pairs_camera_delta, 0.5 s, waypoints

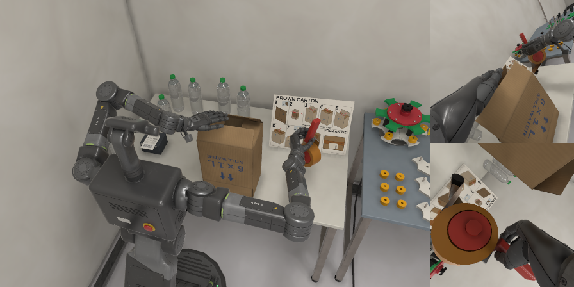R 412 -25 1507, 83 -40 39, -56 -54 63, 16, tips 16 32 124, 22 64 125, 5 62 125, -12 59 122, -28 59 109. L -24 -36 1456, 32 51 80, -77 64 -10, 30, tips 55 -104 74, 27 -144 97, 5 -153 102, -18 -145 98, -40 -123 85. Base. Camera 2228, -7 -68 -73

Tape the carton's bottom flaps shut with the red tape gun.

R: position x=-21 y=-44 z=-28 rotation rx=+1.3 ry=-5.5 rz=-6.0 grip=-15 thumb thumb_x=-5 thumb_y=+31 thumb_z=-14 index index_x=-2 index_y=-17 index_z=-6 middle middle_x=+0 middle_y=-8 middle_z=-3 ring ring_x=+0 ring_y=-5 ring_z=-2 little little_x=+0 little_y=+0 little_z=+0 | L: position x=+0 y=+0 z=+0 grip=+1 thumb thumb_x=+0 thumb_y=+0 thumb_z=+0 index index_x=+0 index_y=-1 index_z=-1 middle middle_x=+0 middle_y=+1 middle_z=+1 ring ring_x=+0 ring_y=+1 ring_z=+0 little little_x=+0 little_y=+1 little_z=+1 | base forward=+0 left=+0 turn_left=+0.0
